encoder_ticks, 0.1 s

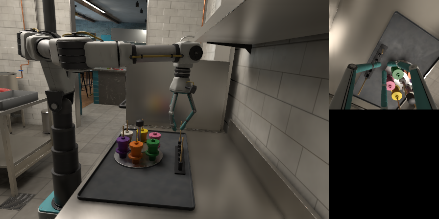R joints 87 42 -81 63 -95 95 20, 651 -275 186, 0 1 -100, -100 -2 0, 22, tips 0 -17 199, 15 9 200, -15 9 200. Torso joints 450. Base. Camera 639 -1027 462, -6 96 -26, 100 8 6
3033,2520,1128,2769,964,3126,2278,22,0,-17,199,15,9,200,-15,9,200,450,0,0,2048

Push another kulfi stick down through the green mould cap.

3033,2505,1126,2686,953,3112,2211,22,0,-17,199,15,9,200,-15,9,200,450,0,0,2048
